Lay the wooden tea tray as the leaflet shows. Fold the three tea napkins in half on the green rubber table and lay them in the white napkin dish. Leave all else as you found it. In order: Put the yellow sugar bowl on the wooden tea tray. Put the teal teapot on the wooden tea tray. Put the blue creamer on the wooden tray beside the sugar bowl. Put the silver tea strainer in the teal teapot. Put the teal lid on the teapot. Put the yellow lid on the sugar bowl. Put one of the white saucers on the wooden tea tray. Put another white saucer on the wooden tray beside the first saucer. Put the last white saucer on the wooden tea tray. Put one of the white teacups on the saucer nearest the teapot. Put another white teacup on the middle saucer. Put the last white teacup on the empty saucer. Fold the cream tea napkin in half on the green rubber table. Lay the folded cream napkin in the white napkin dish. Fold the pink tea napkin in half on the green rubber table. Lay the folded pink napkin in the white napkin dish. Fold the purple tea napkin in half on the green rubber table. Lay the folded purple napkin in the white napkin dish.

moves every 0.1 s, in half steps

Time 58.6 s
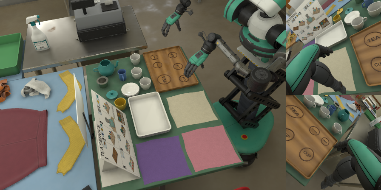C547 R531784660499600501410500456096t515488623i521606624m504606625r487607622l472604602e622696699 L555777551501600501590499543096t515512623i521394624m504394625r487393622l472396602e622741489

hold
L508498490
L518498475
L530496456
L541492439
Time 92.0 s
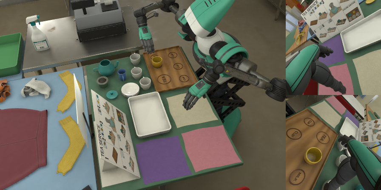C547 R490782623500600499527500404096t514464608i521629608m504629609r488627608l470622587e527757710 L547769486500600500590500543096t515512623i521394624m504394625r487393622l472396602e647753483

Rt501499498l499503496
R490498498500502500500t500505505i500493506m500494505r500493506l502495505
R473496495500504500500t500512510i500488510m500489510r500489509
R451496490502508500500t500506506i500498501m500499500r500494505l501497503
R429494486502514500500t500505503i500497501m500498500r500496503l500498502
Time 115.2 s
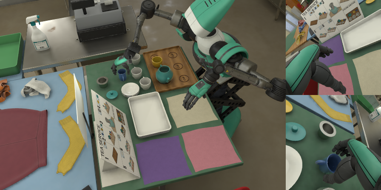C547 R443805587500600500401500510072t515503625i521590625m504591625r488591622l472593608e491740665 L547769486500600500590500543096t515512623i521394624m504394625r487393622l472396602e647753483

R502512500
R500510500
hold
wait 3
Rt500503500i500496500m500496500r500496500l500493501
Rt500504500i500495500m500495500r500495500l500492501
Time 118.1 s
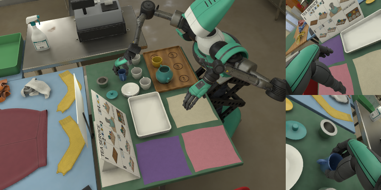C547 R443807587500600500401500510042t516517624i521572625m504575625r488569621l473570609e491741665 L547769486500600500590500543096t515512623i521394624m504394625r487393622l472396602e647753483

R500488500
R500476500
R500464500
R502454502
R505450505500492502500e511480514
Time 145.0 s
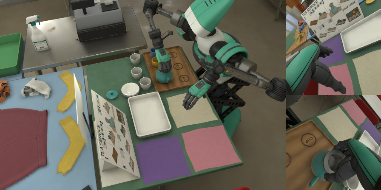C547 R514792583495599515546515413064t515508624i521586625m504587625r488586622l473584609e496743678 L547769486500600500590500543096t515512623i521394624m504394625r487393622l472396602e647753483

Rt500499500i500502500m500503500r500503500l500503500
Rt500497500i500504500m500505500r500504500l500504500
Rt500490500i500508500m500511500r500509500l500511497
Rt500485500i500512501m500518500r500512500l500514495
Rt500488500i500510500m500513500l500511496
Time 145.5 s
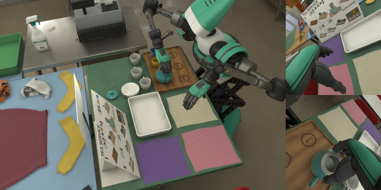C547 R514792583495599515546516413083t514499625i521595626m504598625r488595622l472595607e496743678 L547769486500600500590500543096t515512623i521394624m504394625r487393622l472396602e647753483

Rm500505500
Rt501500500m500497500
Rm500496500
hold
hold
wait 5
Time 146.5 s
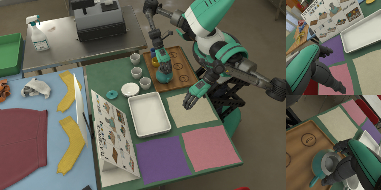C547 R514792583495599515546516413092t515494625i521601625m504601625r488600622l472600605e496743678 L547769486500600500590500543096t515512623i521394624m504394625r487393622l472396602e647753483

R500488500
R500476500
R498464500
R498458500
R498462500
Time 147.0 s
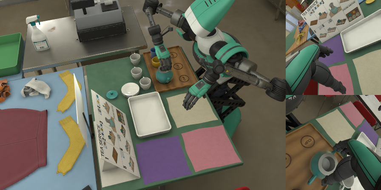C547 R514784583495599515546515413092t515494625i521601625m504601625r488600622l472600605e496741678 L547769486500600500590500543096t515512623i521394624m504394625r487393622l472396602e647753483

R498472498
R498486500
R500496500
hold
hold
R481500494498506502500t500502500i500496500m500497500r500498500l500498501
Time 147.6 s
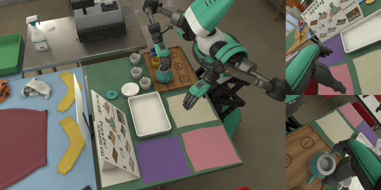C547 R514781582495599515546516413092t515494625i521601625m504601625r488600622l472600605e496740677 L547769486500600500590500543096t515512623i521394624m504394625r487393622l472396602e647753483

R460502488496514501500t500508500i500490500m500491500r500493500l500493503e502500502
R439504480494522499500t500511500i500487500m500488500r500489500l500491504e500502502
R423504475490526500500t500510500i500487500m500488500r500489500l500492503e498504498
R418504474490528500500t500510499i500487500m500488500r500489500l500492502
R418504474490530500500t500510500i500487500m500488500r500489500l500488501
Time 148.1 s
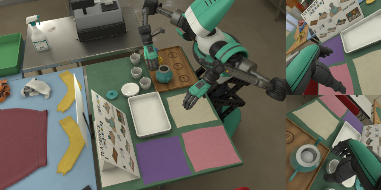C547 R495782576499600508525508404060t515508624i521582625m504584625r488585622l472588609e496741677 L547769486500600500590500543096t515512623i521394624m504394625r487393622l472396602e647753483

R418506474490530500500t500510500i500495500m500488500r500489500l500487500
R416504473490530500500t500510500i500495500m500495500r500495500l500495500
R418508474492528500500t500503500m500496500r500495500l500496500e491502484
R418510472491528502500t500503500e490496478
R420516470495526503500t499500500m500499500e487498471
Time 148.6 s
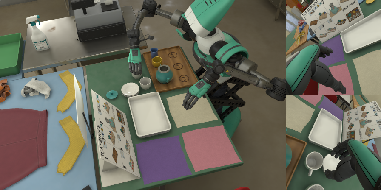C547 R472785568500600500498500400043t515517625i521575625m504575625r488576622l472577609e494742673 L547769486500600500590500543096t515512623i521394624m504394625r487393622l472396602e647753484

R422522471498522502500t500506499i500497500m500498500e485502462
R420524470500522502500t500501500i500499500m499500500e484504458
R420524470500522502500t500505500i500497500m500498500e485502454
R422526472500522502500t500499500i500501500m500501500e485504452
R422526470500522502500
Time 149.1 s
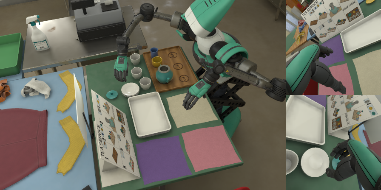C547 R450791560500600500478500403038t515521624i521573625m504574625r488575622l472577609e489743661 L547769486500600500590500543096t515512623i521394624m504394625r487393622l472396602e647753483

R422524470500522502500i500502500m500501500
R424526471500522502500
R434528475500518502500
R447532477500512502500
R461534482500506502500e496516460
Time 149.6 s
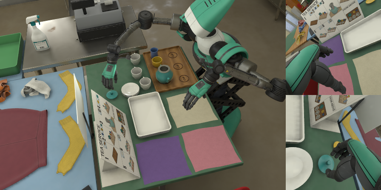C547 R432799553500600500462500407040t515519624i521574625m504575625r488575622l472577609e486748647 L547769485500600500590500543096t515512623i521394624m504394625r487393622l472396602e647754483

R470536486e498516467
R480528490
R487522491
R494512497
hold
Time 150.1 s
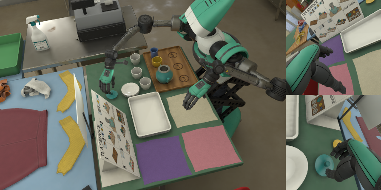C547 R428806551500600500462500407040t515519624i521574625m504575625r488575622l472577609e486752641 L547769485500600500590500543096t515512623i521394624m504394625r487393622l472396602e647753483

hold
R500498500
hold
hold
R500504498
R500508498
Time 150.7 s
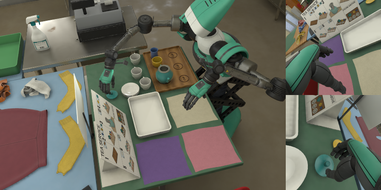C547 R428806551499600500462500407040t515519624i521574625m504575625r488575622l472577609e486752641 L547769486500600500590500543096t515512623i521394624m504394625r487393622l472396602e647753483

R500510498498502498500
R500510500
R502510500500500500500
R502510500
R500512498
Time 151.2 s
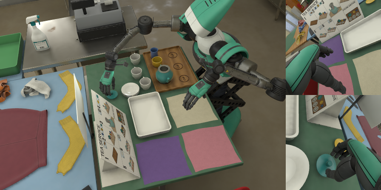C547 R428809551500600500462500408040t515519624i521574625m504575625r488575622l472577609e486753640 L547769486500600500590500543096t515512623i521394624m504394625r487393622l472396602e647753483

R500512498
R500510500
R500510502
R500510502
R500508500
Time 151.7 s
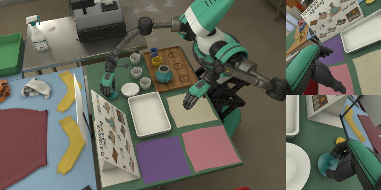C547 R428812551500600500462500408040t515519624i521574625m504575625r488575622l472577609e486755640 L547769486500600500590500543096t515512623i521394624m504394625r487393622l472396602e647753483

hold
hold
R502498500
hold
Rt500503500i500497500m500497500r500496500l500497500
Rt500505500i500495500m500495500r500494500l500496500
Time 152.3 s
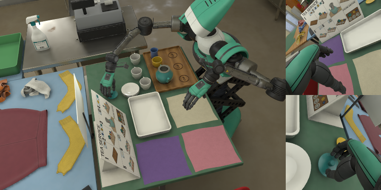C547 R428812551500600500462500408040t515520624i521574625m504574625r488575622l472576609e486755640 L547769486500600500590500543096t515512623i521394624m504394625r487393622l472396602e647753483

Rm500495500l500495500
Rt500504500i500495500m500495500r500494500l500495500
Rt500503500i500495500m500495500r500494500l500495500
Rt500503500i500495500m500495500r500494500l500495500
Rt500503500i500495500m500495500r500494499l500495500
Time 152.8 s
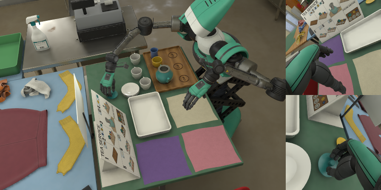C547 R428812551500600500462500408025t515526624i521566625m504566625r488565622l472568609e486755640 L547769486500600500590500543096t515512623i521394624m504394625r487393622l472396602e647753483

Rt500504500i500495500m500495500r500494499l500494500
Rt500504500i500495500m500495500r500494500l500494500
Rt500504500i500495500m500495500l500494500
Rt500504500i500495500m500495500r500496500l501494500
Rt500504500i500495500m500495500r500495500l501494500
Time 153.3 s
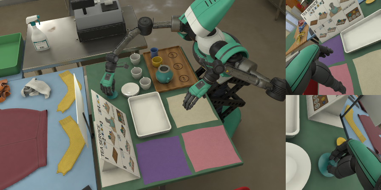C547 R428812551500600500462500408013t515530624i521559626m504559625r488557622l472560609e486755640 L547769486500600500590500543096t515512623i521394624m504394625r487393622l472396602e647753483

Rt499500500i500494500m500495500r500495500l500494500
Rt500504499i500498499m500499499l500497500
Rt500509497i500497498
Rt501515495i499496497m500499498
Rt501514496m500497499
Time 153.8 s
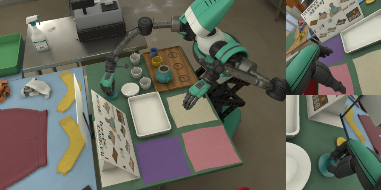C547 R428813551500600500462500408010t515532624i521557625m504558625r488552622l472555609e486755640 L547769486500600500590500543096t515512623i521394624m504394625r487393622l472396602e647753483

Rt501512497i499493498m500495498l500499500
hold
hold
hold
hold
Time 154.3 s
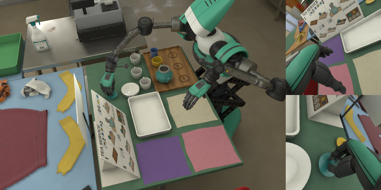C547 R428812551500600500462500408010t515533624i521557625m504558625r488552622l472554609e486755640 L547769485500600500590500543096t515512623i521394624m504394625r487393622l472396602e647753483

R500494500
R500488500
R500482500
R500478500
R500476500
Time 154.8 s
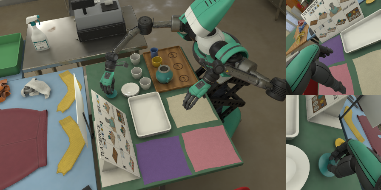C547 R428809551500600500462500408009t515533624i521557626m504558625r488552622l472554609e486754640 L547769485500600500590500543096t515512623i521394624m504394625r487393622l472396602e647753483

R500476500
R500480502
R500486500
R500492500
hold
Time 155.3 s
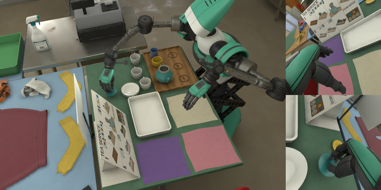C547 R428805551500600500462500408009t515533624i521557626m504558625r488552622l472554609e486752640 L547769486500600500590500543096t515512623i521394624m504394625r487393622l472396602e647753483

hold
hold
R509486504500498500500e500486508
R521472506500494500500e502476519
R533454510500492500500
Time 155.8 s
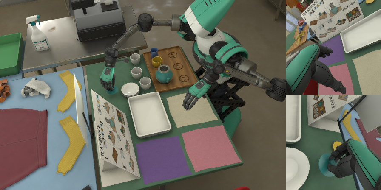C547 R431801552500600500464500407009t515533624i521557626m504558625r488552622l472554609e486750642 L547769485500600500590500543096t515512623i521394624m504394625r487393622l472396602e647753483

R540444514500490498500
R548446517500486498500
R553454521500484500500
R559464524500482500500
R564472527500480498500e509488547
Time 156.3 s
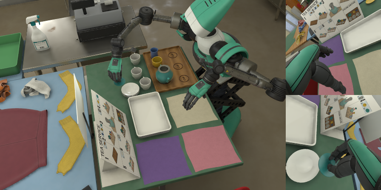C547 R443790556500600500476500403009t515533624i521557626m504558625r488552622l472554609e487745653 L547769485500600500590500543096t515512623i521394624m504394625r487393622l472396602e647753483

R566476527500478498500e510488543
R568478528500478498500e512494545
R568478528500480500500e512494543
R568480528500480498500
R568478526500478498500
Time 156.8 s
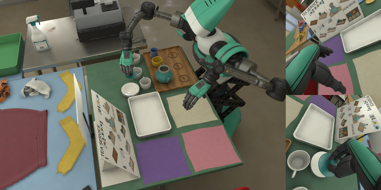C547 R464783565500600500497500400009t515533624i521557626m504558625r488552622l472554609e491743666 L547769486500600500590500543096t515512623i521394624m504394625r487393622l472396602e647753483

R568478526500478498500
R570482526500478498500
R570486526500478498500e512498533
R571490524500478498500e513498529
R573494522500478498500e511502527
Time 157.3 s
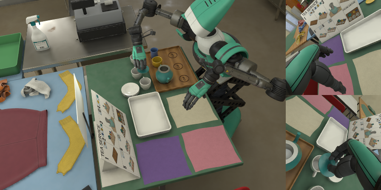C547 R483780571500600500518500402009t515533624i521557626m504558625r488552622l472554609e494743674 L547769486500600500590500543096t515512623i521394624m504394625r487393622l472396602e647753483

R573496522500478498500e512504523
R573498522500478500500e510506522
R573498522500476500500e510504520
R571498522500476498500e509504518
R567500521500478498500t500510497e506506513
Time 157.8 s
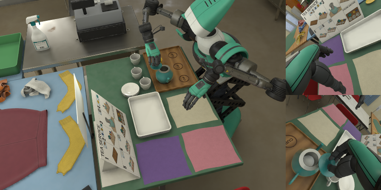C547 R503780577500600500539500408009t515533624i521557626m504558625r488552622l472554609e497744680 L547769486500600500590500543096t515512623i521394624m504394625r487393622l472396602e647753483

R563504521500480498500e508504514
R550514516500486498500
R534524513
R519524508
R511518506500500500500
